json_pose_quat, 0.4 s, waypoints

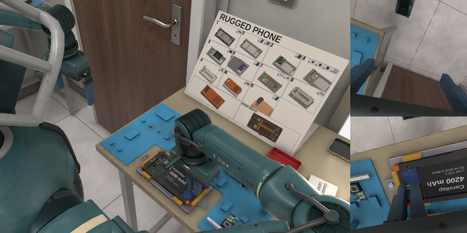R 361 -170 875, 5 -8 -100, 0 100 -8, 7. L 305 231 982, 0 1 -100, -18 98 1, 110. Base. Camera 15 -400 1495, 55 49 -68, 68 -73 3
{"right": {"position": [0.361, -0.170, 0.875], "rotation": [0.024, -0.002, 0.999, -0.041], "gripper": 0.007}, "left": {"position": [0.305, 0.231, 0.982], "rotation": [0.001, -0.092, 0.996, 0.004], "gripper": 0.110}, "base": [0.000, 0.000, 0.000]}

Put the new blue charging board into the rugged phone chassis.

{"right": {"position": [0.360, -0.168, 0.872], "rotation": [0.015, -0.002, 1.000, -0.024], "gripper": 0.005}}
